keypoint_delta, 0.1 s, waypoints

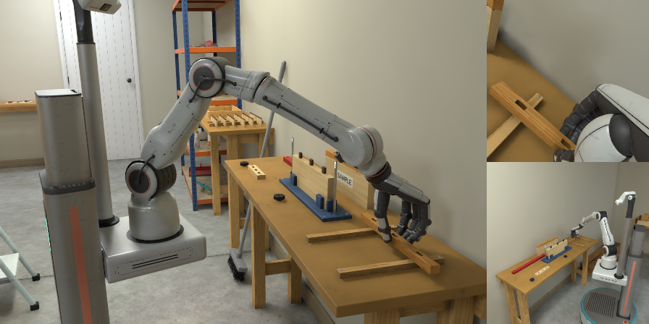R 392 471 1035, 0 100 0, 95 0 32, 18, tips 22 45 177, 30 85 178, 6 83 178, -18 80 173, -39 82 155. Base. Camera 511, -1 25 97, 100 2 0

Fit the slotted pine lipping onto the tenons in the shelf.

R500500500513500504487500495t502535487i499481493m500492496r501494498l500500500 B500500500
